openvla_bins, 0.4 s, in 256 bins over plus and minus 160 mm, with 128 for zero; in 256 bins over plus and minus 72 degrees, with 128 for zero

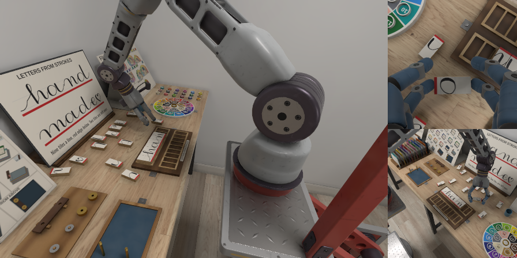R -208 -55 887, 37 64 67, 44 51 -73, 53, tips 18 -34 146, 18 34 146, -18 35 147, -18 -35 147. Base. Camera 521, 9 -84 -54

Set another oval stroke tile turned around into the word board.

147 136 115 121 184 162 107 128 128 128 128 128 128 128 128 128 128 128 128 128 128 128
